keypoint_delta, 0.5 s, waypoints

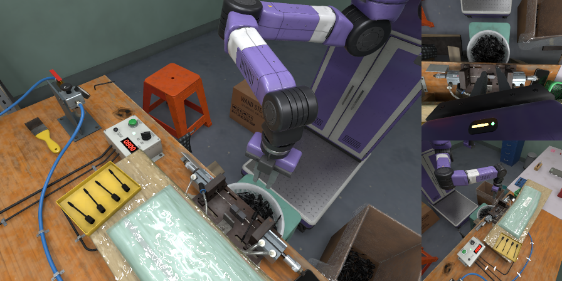R 159 553 342, 3 100 5, 85 0 -53, 26. Camera 724, 3 76 65, 100 -4 0

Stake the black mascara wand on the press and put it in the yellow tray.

R503576468498500497500500499
